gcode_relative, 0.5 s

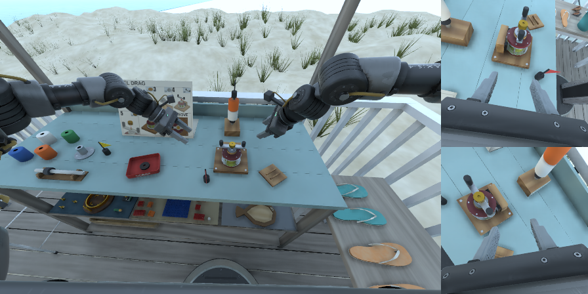R 585 -159 210, 49 31 -82, 84 -42 34, 58. L 592 149 169, -3 -70 -71, -100 5 0, 61. Base. Camera 131 1 575, 70 1 -72, 2 -100 0

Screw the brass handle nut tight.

T1 G91 G1 X1.1 Y-52.7 Z-22.6 A8.7 B-13.6 C-1.1 S57.4
